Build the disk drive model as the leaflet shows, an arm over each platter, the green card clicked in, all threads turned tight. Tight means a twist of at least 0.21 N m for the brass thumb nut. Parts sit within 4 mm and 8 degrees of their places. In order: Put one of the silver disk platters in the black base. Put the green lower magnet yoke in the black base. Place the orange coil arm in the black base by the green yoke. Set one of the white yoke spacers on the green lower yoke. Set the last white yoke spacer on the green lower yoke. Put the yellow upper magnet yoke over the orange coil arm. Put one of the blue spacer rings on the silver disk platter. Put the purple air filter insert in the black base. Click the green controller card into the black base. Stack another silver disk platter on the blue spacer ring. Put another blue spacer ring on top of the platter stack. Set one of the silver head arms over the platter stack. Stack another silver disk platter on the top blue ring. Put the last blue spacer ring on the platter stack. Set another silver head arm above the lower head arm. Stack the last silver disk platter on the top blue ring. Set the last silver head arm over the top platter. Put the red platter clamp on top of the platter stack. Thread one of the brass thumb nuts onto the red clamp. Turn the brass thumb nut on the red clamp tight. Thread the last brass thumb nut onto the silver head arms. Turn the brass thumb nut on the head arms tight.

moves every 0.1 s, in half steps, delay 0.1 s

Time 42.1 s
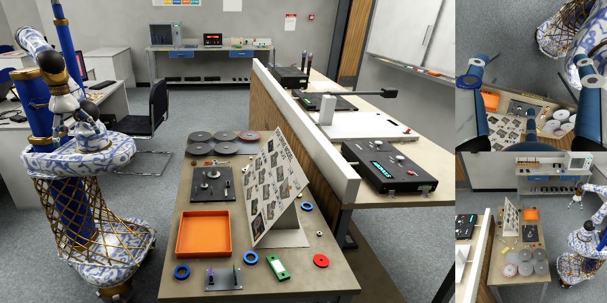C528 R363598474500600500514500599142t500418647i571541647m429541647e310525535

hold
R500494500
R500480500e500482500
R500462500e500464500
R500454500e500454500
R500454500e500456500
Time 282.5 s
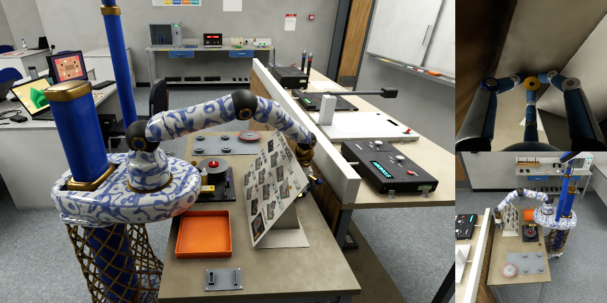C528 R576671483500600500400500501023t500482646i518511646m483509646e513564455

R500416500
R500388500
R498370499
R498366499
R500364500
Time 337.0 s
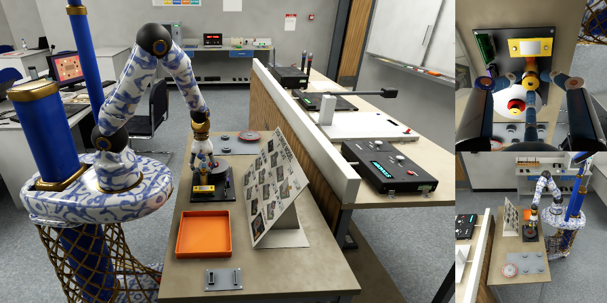C528 R475649494500600500402500517036t500474646i522514647m477513646e451520454

R500500500500380500500
R498500499498380499500
R500500500500380500500
R500500500500380500500
R501500498500390500500
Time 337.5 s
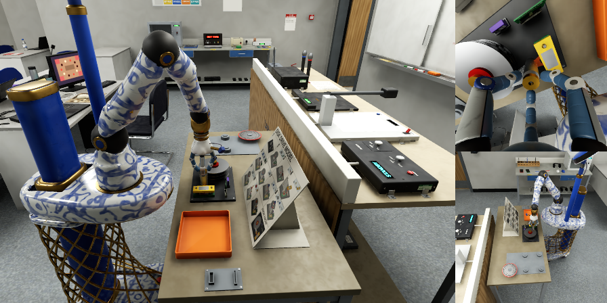C528 R475649494500600500438500421036t500474646i522514647m477513646e457524444

R498500499500428500500
R500500500500470500500
hold
hold
R500500500500504500500t500502500i498498500m502500500
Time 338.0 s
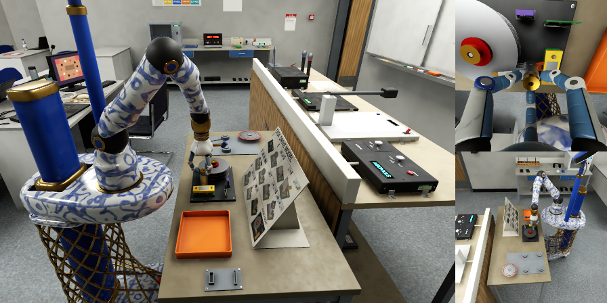C528 R475649494500600500457500410036t500474646i522514647m477513646e459526441

R498498499500506500500t500505500i496497500m504498500
R500498500500506500500i496497500
R500500500500504500500t500505500i495497500m503498500
R500500500500506500500t500505500i495497500m503498500
R500500500500510500500t500499500i498499500m503498501
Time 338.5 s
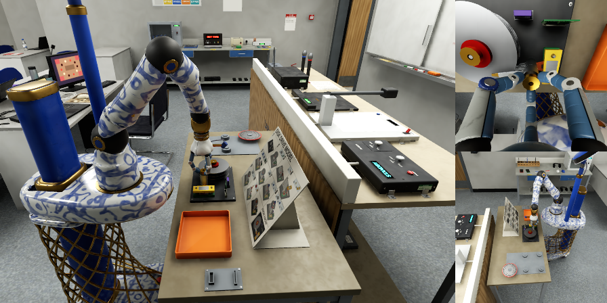C528 R475649494500600500453500412026t500479647i518510647m481511646e459526441

R498500499500514500500t500501500i498499499m500500501
R498500499500520500500t500508497i490494495m508495496
R500500500500530500500t500516493i481490489m516491490
R500500500500546500500t500520490i475487485m522487486
R500500500500574500500t500517492i479489488m517490490
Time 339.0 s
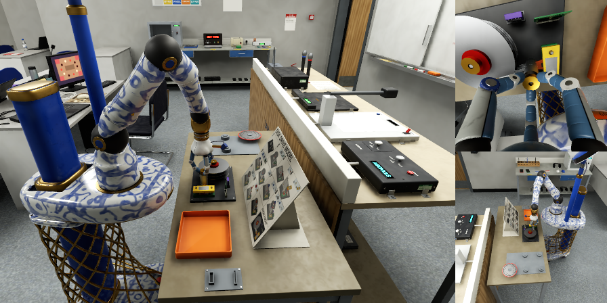C528 R475649494500600500433500425023t500481646i517509646m483509646e457525444

R498498499500600500500t500513494i483491491m513493493
R498498499500616500500t500514494i482490490m515493492
R498498499500618500500t500516493i480488489m517491491
R498498499502618501500t500518492i478487487m519490489
R498498499502618501500t500519491i477487486m521489488
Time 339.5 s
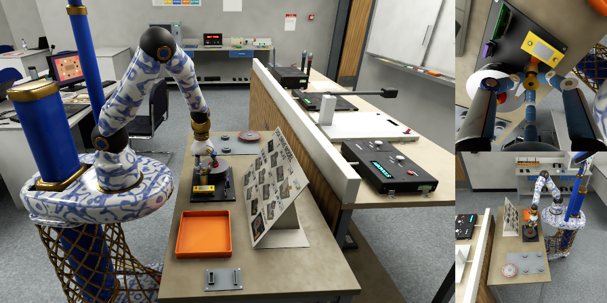C528 R475649494500600500401500515023t500480646i517509646m483509646e452520452

R498498499500618500500
R498498499500616500500m521490488
R498498499500616500500
R497498500500618500500
R497498500500618500500
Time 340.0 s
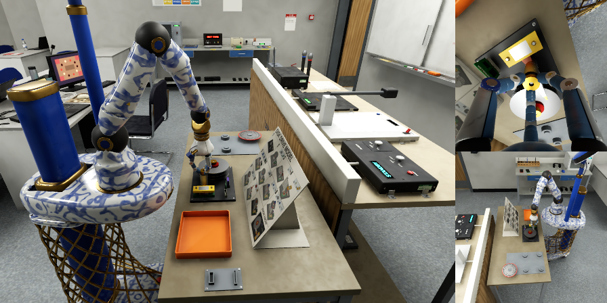C528 R475649494500600500464500593022t500481646i516510646m483509646e447518460

R497498500502618501500
R497498500502616501500t500518491i478485486
R499498502500616500500
R499498502500618500500
R497498500500618500500
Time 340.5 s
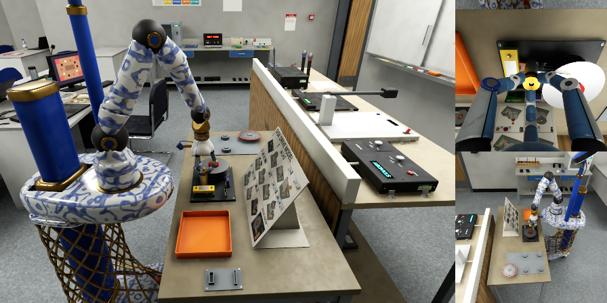C528 R475649494500600500565500576022t500481646i517510646m483509646e443517467

R497498500500616500500
R499498502500616500500
R499498502501618498500
R499498502501618498500
R500498500500618500500
